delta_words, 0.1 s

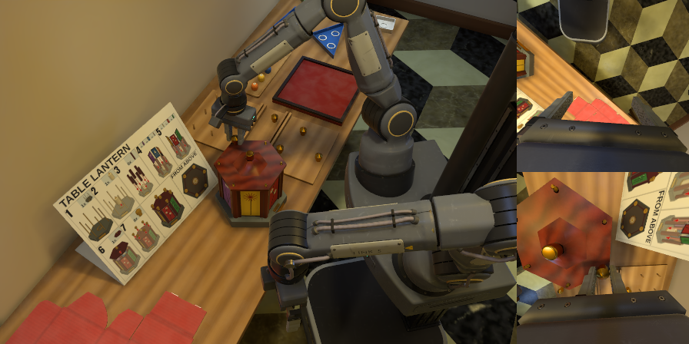R -65 981 884, 0 100 1, -92 -1 40, 24. L 50 864 368, 0 100 0, 20 0 -98, 110. Base. Camera 1987, 0 79 61, 100 0 0

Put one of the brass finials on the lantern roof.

R left 1 down 2 ccw 21 open 14 L left 1 B500500500
